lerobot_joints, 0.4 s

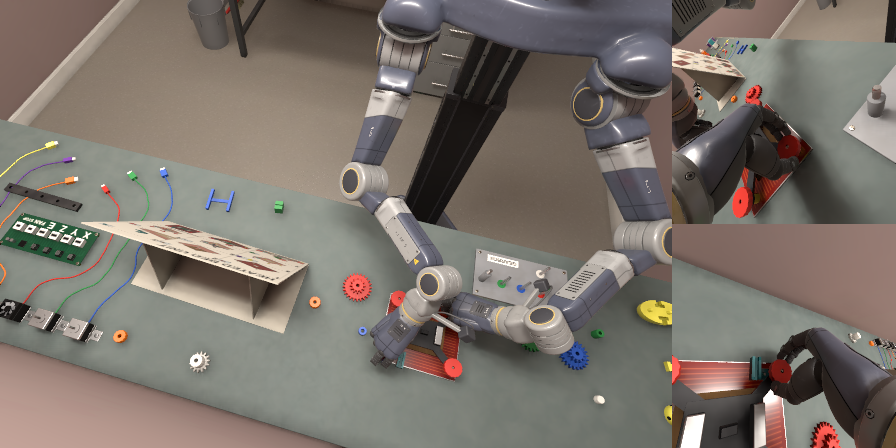R joints -3 46 -47 62 -2 -82 69, 610 -39 45, 0 0 -100, 90 -44 0, 34, tips 14 21 124, 24 70 125, 6 71 125, -10 43 56, -22 42 51. L joints 37 61 -85 69 98 -75 -81, 477 102 46, 0 0 -100, 29 96 0, 34, tips 16 -21 125, 24 -70 125, 6 -70 125, -11 -43 56, -22 -42 51. Torso joints 621. Base. Camera 789 -143 921, -45 -12 -88, -32 95 3
{"right_j1.pos": -2.9, "right_j2.pos": 46.4, "right_j3.pos": -46.7, "right_j4.pos": 61.6, "right_j5.pos": -2.4, "right_j6.pos": -82.3, "right_j7.pos": 69.3, "right_grip.pos": 35, "right_thumb_x.pos": 13.7, "right_thumb_y.pos": 21.5, "right_thumb_z.pos": 124.2, "right_index_x.pos": 23.9, "right_index_y.pos": 69.6, "right_index_z.pos": 125.0, "right_middle_x.pos": 6.0, "right_middle_y.pos": 71.4, "right_middle_z.pos": 125.1, "right_ring_x.pos": -10.0, "right_ring_y.pos": 43.3, "right_ring_z.pos": 55.6, "right_little_x.pos": -21.8, "right_little_y.pos": 42.1, "right_little_z.pos": 50.5, "left_j1.pos": 36.7, "left_j2.pos": 61.3, "left_j3.pos": -85.2, "left_j4.pos": 69.4, "left_j5.pos": 97.7, "left_j6.pos": -75.5, "left_j7.pos": -80.5, "left_grip.pos": 35, "left_thumb_x.pos": 16.4, "left_thumb_y.pos": -20.7, "left_thumb_z.pos": 124.6, "left_index_x.pos": 23.5, "left_index_y.pos": -69.8, "left_index_z.pos": 125.4, "left_middle_x.pos": 5.8, "left_middle_y.pos": -69.6, "left_middle_z.pos": 125.1, "left_ring_x.pos": -10.5, "left_ring_y.pos": -42.6, "left_ring_z.pos": 56.2, "left_little_x.pos": -22.1, "left_little_y.pos": -42.2, "left_little_z.pos": 51.3, "t1.pos": 621.1, "forward.pos": 0.0, "left.pos": 0.0, "turn_left.pos": 0.0}

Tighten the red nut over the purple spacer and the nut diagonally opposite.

{"right_j1.pos": -4.3, "right_j2.pos": 47.1, "right_j3.pos": -46.0, "right_j4.pos": 60.1, "right_j5.pos": -3.2, "right_j6.pos": -84.1, "right_j7.pos": 72.6, "right_grip.pos": 20, "right_thumb_x.pos": 20.0, "right_thumb_y.pos": 38.4, "right_thumb_z.pos": 120.1, "right_index_x.pos": 22.4, "right_index_y.pos": 62.4, "right_index_z.pos": 123.0, "right_middle_x.pos": 5.5, "right_middle_y.pos": 63.4, "right_middle_z.pos": 122.6, "right_ring_x.pos": -10.1, "right_ring_y.pos": 43.6, "right_ring_z.pos": 55.4, "right_little_x.pos": -21.2, "right_little_y.pos": 41.2, "right_little_z.pos": 51.2, "left_j1.pos": 35.6, "left_j2.pos": 61.6, "left_j3.pos": -84.9, "left_j4.pos": 68.3, "left_j5.pos": 98.4, "left_j6.pos": -77.1, "left_j7.pos": -83.1, "left_grip.pos": 20, "left_thumb_x.pos": 12.4, "left_thumb_y.pos": -37.6, "left_thumb_z.pos": 120.0, "left_index_x.pos": 23.0, "left_index_y.pos": -61.9, "left_index_z.pos": 123.4, "left_middle_x.pos": 5.8, "left_middle_y.pos": -62.7, "left_middle_z.pos": 123.0, "left_ring_x.pos": -10.8, "left_ring_y.pos": -42.8, "left_ring_z.pos": 56.1, "left_little_x.pos": -21.5, "left_little_y.pos": -41.7, "left_little_z.pos": 51.5, "t1.pos": 621.1, "forward.pos": 0.0, "left.pos": -0.1, "turn_left.pos": 0.0}
